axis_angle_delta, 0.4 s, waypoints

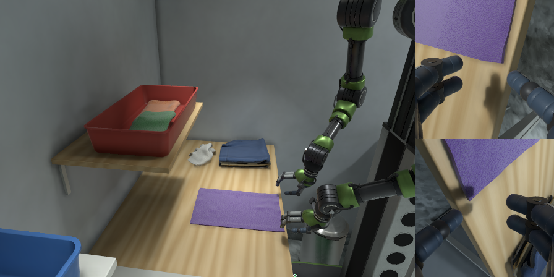R 272 -143 49, 69 -24 -69, 67 -17 73, 43, tips 0 -31 146, 12 29 147, -12 30 147. L 275 111 48, 64 -33 -69, -76 -14 -64, 44, tips 0 31 146, 12 -30 147, -12 -30 147. Base. Camera 469 963 806, 13 -89 -43, -99 -14 0

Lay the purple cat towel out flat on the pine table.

right position: 1.3 -1.7 2.2; rotation: -0.39 0.46 0.80 27.7; gripper: 5.0; thumb: 0.0 -0.3 0.0; index: 0.0 0.4 0.0; middle: 0.0 0.4 0.0
left position: 1.2 1.6 2.2; rotation: 0.78 0.07 -0.62 24.1; gripper: 5.0; thumb: 0.0 0.3 0.0; index: 0.0 -0.4 0.0; middle: 0.0 -0.3 0.0
base: 0.0 0.0 0.0
